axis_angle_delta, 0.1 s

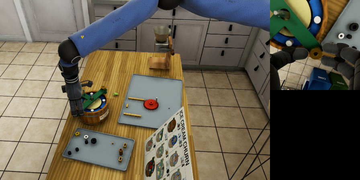R 995 -79 116, -1 1 -100, -43 90 1, 26, tips 0 -25 158, 15 23 160, -15 24 160. Base. Camera 581 627 947, 14 -73 -67, -98 -20 1

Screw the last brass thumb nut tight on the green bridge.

position: 0.0 0.1 0.0; rotation: 0.00 -0.01 1.00 27.8; gripper: 2.6; thumb: 0.0 0.0 0.0; index: 0.0 0.0 0.0; middle: 0.0 0.1 0.0
base: 0.0 0.0 0.0
